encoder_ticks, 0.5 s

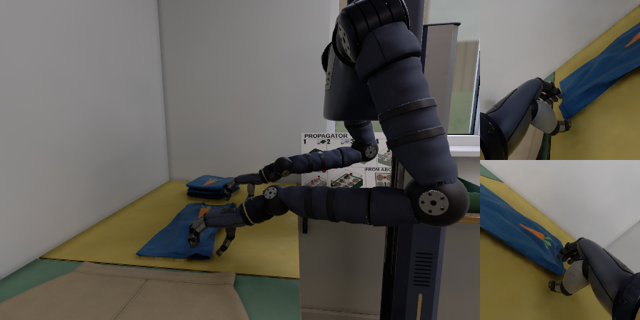R joints -23 13 -13 109 -27 -26 38, 433 -194 836, 43 1 -90, 90 1 43, 50, tips 15 13 124, 21 78 126, 4 79 125, -12 79 121, -27 81 110. L joints -21 16 -21 109 -38 -32 52, 429 171 836, 42 0 -91, -91 -2 -42, 49, tips 15 -14 124, 21 -78 125, 4 -78 125, -13 -79 122, -28 -80 109. Torso joints 826. Base. Camera 203 848 1183, 19 -97 -17, -98 -19 -2
1787,2201,1898,3289,1746,1750,2485,50,15,13,124,21,78,126,4,79,125,-12,79,121,-27,81,110,1806,2228,1814,3292,1617,1684,2644,49,15,-14,124,21,-78,125,4,-78,125,-13,-79,122,-28,-80,109,826,0,0,2048

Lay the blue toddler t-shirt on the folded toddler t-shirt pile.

1838,2278,1846,3403,1872,1526,2442,48,15,15,124,21,78,126,4,78,125,-12,79,122,-27,81,109,1861,2290,1772,3404,1793,1483,2541,48,15,-15,124,21,-78,125,4,-78,125,-13,-79,122,-28,-81,109,826,0,0,2048
